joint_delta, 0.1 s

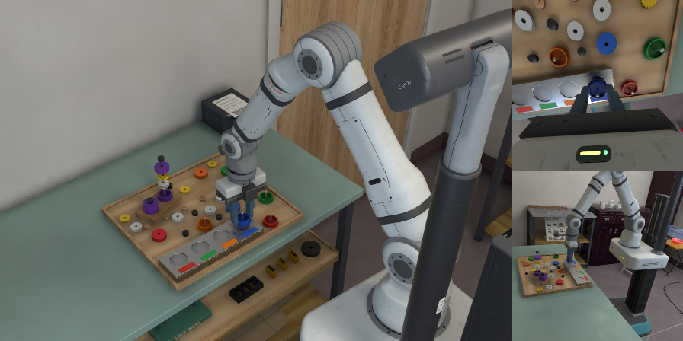R joints -11 33 116 0 31 12, 521 91 61, 0 0 -100, -1 -100 0, 34. Torso joints 500. Base. Camera -476 750 1161, 64 -45 -63, -57 -82 0

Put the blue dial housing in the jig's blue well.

R500504500501498499494 B500500500
